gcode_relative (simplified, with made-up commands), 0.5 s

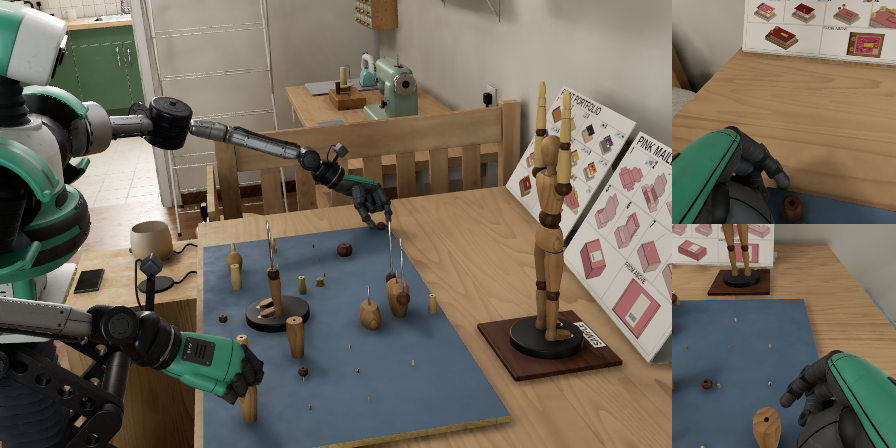R 354 -319 94, 19 54 -82, 94 -34 0, 27, tips 15 18 124, 15 76 125, 6 43 74, -10 40 66, -21 39 59. L 716 377 35, 27 -47 -84, -87 -50 0, 21, tips 15 -22 124, 15 -72 126, 6 -44 74, -10 -40 66, -21 -39 59. Base. Camera 385 -1270 679, 13 92 -36, 98 -16 -7

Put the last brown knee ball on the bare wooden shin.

T1 G91 G1 X0.0 Y0.0 Z0.0 A0.0 B0.0 C0.0 S27.0
T2 G91 G1 X0.0 Y-0.6 Z-6.6 A0.0 B0.0 C0.0 S4.7
T2 M100 (thumb) 0.2 -5.5 -1.4
T2 M100 (index) 0.2 7.5 -1.4
T2 M100 (middle) 0.1 0.1 -2.8
T2 M100 (ring) 0.1 -0.9 -1.6
T2 M100 (little) -0.5 0.0 -0.6
